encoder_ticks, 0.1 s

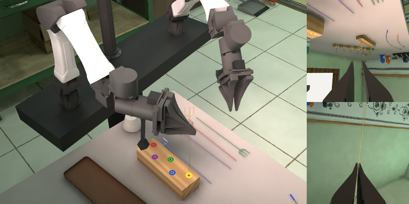R joints -7 8 131 -47 61 -2, 552 -283 222, 93 36 -4, -36 93 -1, 1. L joints 36 46 57 24 84 2, 560 -85 167, 58 -55 -59, 63 77 -9, 15. Camera 892 -798 874, -50 55 -67, 76 65 -3
1964,2142,3536,1518,2745,2027,1,2455,2573,2692,2321,3002,2070,15

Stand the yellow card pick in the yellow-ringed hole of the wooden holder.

1964,2147,3536,1513,2745,2024,0,2455,2573,2692,2321,3002,2069,15
